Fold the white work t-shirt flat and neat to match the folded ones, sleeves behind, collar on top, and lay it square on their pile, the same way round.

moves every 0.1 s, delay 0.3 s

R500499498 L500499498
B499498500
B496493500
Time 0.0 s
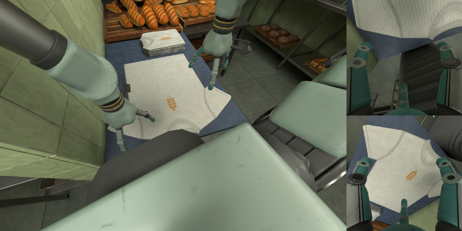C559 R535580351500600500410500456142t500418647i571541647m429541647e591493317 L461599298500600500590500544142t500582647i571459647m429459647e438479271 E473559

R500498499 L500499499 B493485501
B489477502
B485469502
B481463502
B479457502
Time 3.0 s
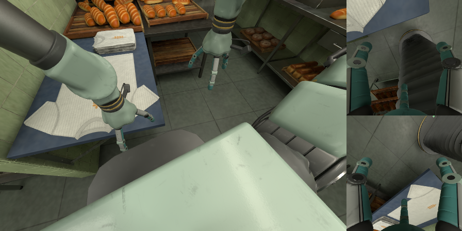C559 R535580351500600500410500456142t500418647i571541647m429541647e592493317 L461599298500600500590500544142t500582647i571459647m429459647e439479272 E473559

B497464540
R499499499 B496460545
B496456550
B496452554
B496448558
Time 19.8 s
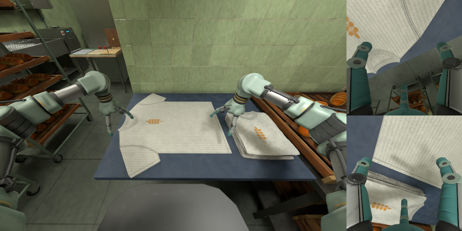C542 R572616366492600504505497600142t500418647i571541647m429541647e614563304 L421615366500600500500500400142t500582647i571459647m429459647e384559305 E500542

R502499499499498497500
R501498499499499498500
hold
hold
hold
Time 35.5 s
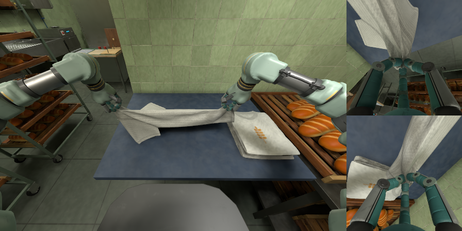C542 R568590366500596529500471596004t500496647i511507647m490508647e617548300 L426590366500596529500529404004t500508646i510493646m494492646e378548299 E500542

R500478488503500500500 L500477488
R500477488503500500500 L500477488503500500500
R501478488 L500477488
R501477488502500500500 L500477488503500500500
R500477488503500500500 L500477488503500500500
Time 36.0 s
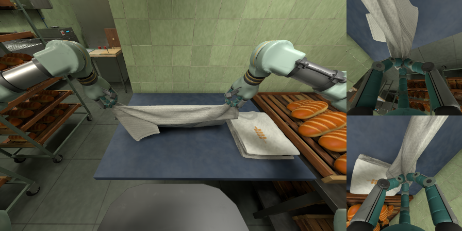C542 R568580361500594534500466594004t500496647i511507647m490508647e620543297 L426580361500594533500533406004t500508646i510493646m494492646e375543296 E500542

R500477488503500500500 L500477488503500500500
R500476488503500500500 L500476488503500500500
R500476488503500500500 L500476488503500500500
R500477488503500500500i464478466 L500477488503500500500
R500477488503500500500 L501477488
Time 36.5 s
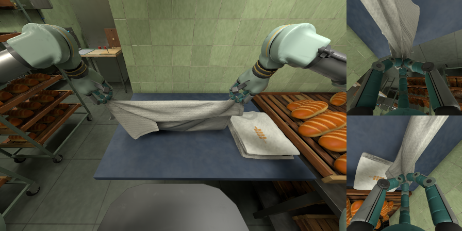C542 R568570356500593538500462593004t500496647i511507647m490508647e621537293 L426570356500593538500538407004t500508646i510493646m494492646e373537292 E500542

R501477488503500500500 L500477488503500500500
R500477488 L500477488503500500500e500492497
R500477488502500500500 L500477488503500500500
R500477488503500500500 L500477488503500500500
R500477488503500500500 L500478488
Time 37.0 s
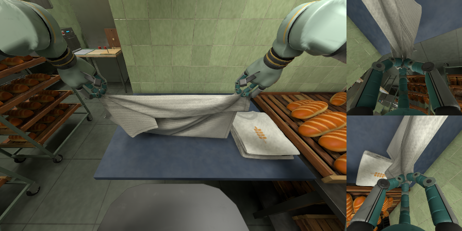C542 R568561352500591542500458591004t500496647i511507647m490508647e622532290 L425561352500591541500541409004t500508646i510493646m494492646e373533289 E500542

R501477488503500500500 L500477488503500501500
R500477488503500500500 L500477488
R501478489503500500500 L500478489503500500500
R500479489 L500479489
R500479489502500500500 L500479489503500500500
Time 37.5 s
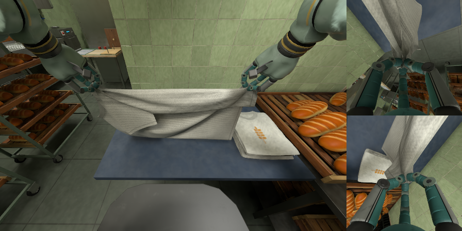C542 R568550347500589546500454589004t500496647i511507647m490508647e623525286 L426550347500589546500546411004t500508646i510493646m494492646e372527286 E500542

R500479489503500500500 L500479489503500500500
R500479489503500500500 L500479489503500500500
R501480489502500500500e499494497 L500479489502500500500
R500480490502500500500 L500480489502500500500
R500481490502500500500 L501481490502500500500
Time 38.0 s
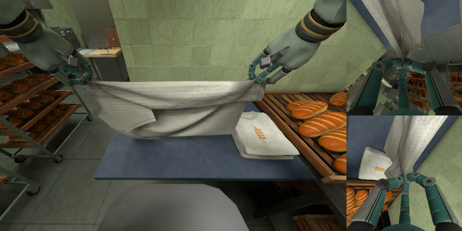C542 R568541343500587549500451587004t500496647i511507647m490508647e623521283 L426542343500587549500549413004t500508646i510493646m494492646e372523283 E500542

R500481490503500500500 L500482490503500500500
R500482490 L500482491
R500482490502500500500 L500482490502500500500
R500483491502500500500 L500482491502500500500
R501484492502500500500 L500484491502500500500
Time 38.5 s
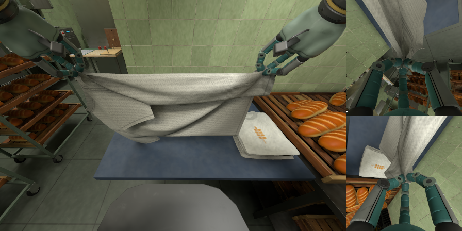C542 R568532338500585552500448585004t500496647i511507647m490508647e623516280 L425532339500585553500553415004t500508646i510493646m494492646e372518279 E500542

R500485492502500500500 L500485492502500500500
R500485492502500500500 L500485492502500500500
R500485492502500500500 L500485492502500500500
R500486492502500500500 L500486492502500500500
R500487493 L500487493
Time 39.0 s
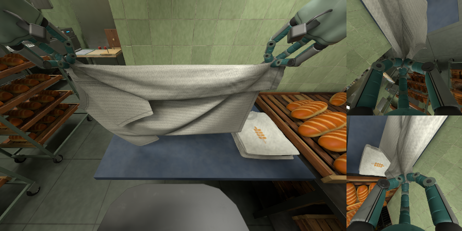C542 R568526335500584555500445584004t500496647i511507647m490508647e622513277 L425526336500584555500555416004t500508646i510493646m494492646e373514277 E500542

R500488493502500500500 L500488493502500501500
R500489494 L500489494
L500492495
R501496497
hold
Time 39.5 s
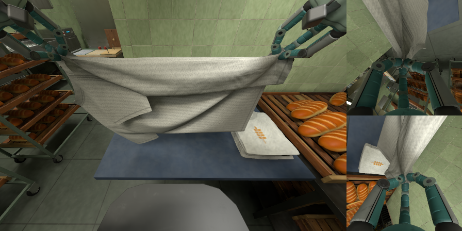C542 R568520333500582557500443582004t500496647i511507647m490508647e622510275 L425520333500582557500557418004t500508646i510493646m494492646e373511274 E500542

hold
L500499499
hold
hold
hold
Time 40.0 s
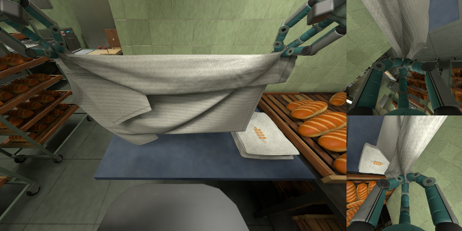C542 R568519332500582557500443582004t500496647i511507647m490508647e622509274 L425519332500582557500557418004t500508646i510493646m494492646e373510274 E500542

hold
hold
hold
hold
hold
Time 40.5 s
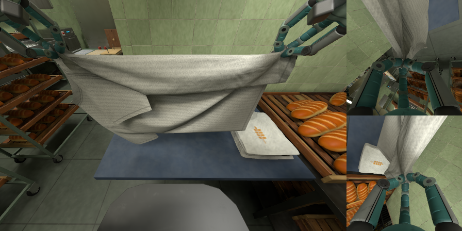C542 R568519332500582557500443582004t500496647i511507647m490508647e622509274 L425519332500582557500557418004t500508646i510493646m494492646e373510274 E500542

hold
R500503499 L500504499
R500508499 L500508499e497509506
R500512500 L500512499
R500512500 L500511500
R500512500 L500512500
R501511500 L500511501
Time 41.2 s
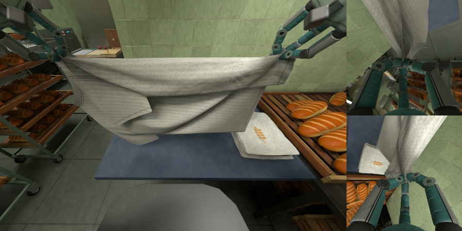C542 R568521332500582557500443582004t500496647i511507647m490508647e622510274 L425522333500582557500557418003t500508646i510493646m494493646e373511274 E500542

R500510501 L500509501
R500508503 L500507503
R500506507 L500506506
R500505510 L500506510
R500505514 L500505514
